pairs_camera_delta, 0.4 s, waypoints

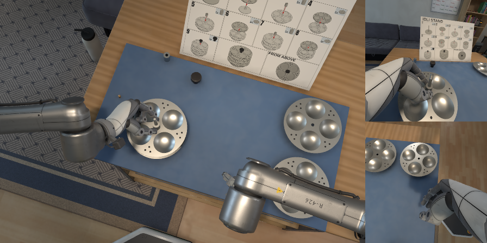R 126 154 944, -34 -38 86, 62 60 51, 17, tips 16 34 134, 25 67 136, 7 68 136, -11 43 71. L -79 7 982, 63 30 71, -12 95 -29, 7, tips 16 -33 134, 17 -66 136, 7 -47 78, -11 -44 69. Base. Camera 1039, 0 -28 -96

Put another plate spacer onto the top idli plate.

R: position x=+66 y=+18 z=-6 rotation rx=-0.6 ry=-0.6 rz=-3.9 grip=+6 thumb thumb_x=+0 thumb_y=-3 thumb_z=+0 index index_x=+0 index_y=+3 index_z=+0 middle middle_x=+0 middle_y=+3 middle_z=+0 ring ring_x=+0 ring_y=+0 ring_z=+0 | L: position x=+0 y=+0 z=+0 grip=+2 thumb thumb_x=+0 thumb_y=+1 thumb_z=+0 index index_x=+0 index_y=-2 index_z=+0 middle middle_x=+0 middle_y=+0 middle_z=-1 ring ring_x=+0 ring_y=+0 ring_z=-1
